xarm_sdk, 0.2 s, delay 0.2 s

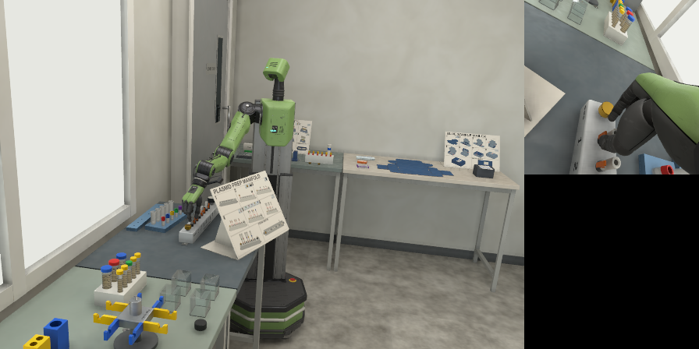R 699 -406 95, 0 0 -100, 84 -55 0, 14, tips 15 27 124, 15 67 126, 7 44 74, -10 40 66. Base. Camera 2620 -275 803, -96 8 -25, 7 100 6
arm.set_servo_cartesian([698.8, -406.0, 95.1, -179.8, 0.1, 56.6])
arm.set_gripper_position(121)
arm.move_thumb(15.1, 26.8, 124.2)
arm.move_index(15.1, 67.2, 125.5)
arm.move_middle(6.6, 43.7, 73.8)
arm.move_ring(-10.0, 40.4, 66.1)
base.move(0.0, 0.0, 0.0)

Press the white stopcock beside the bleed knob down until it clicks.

arm.set_servo_cartesian([696.6, -405.9, 110.7, -179.8, 0.1, 56.2])
arm.set_gripper_position(127)
arm.move_thumb(14.9, 26.1, 124.9)
arm.move_index(14.6, 67.4, 125.7)
arm.move_middle(6.5, 43.9, 73.4)
arm.move_ring(-10.0, 40.4, 66.2)
base.move(-0.1, 0.0, 0.0)
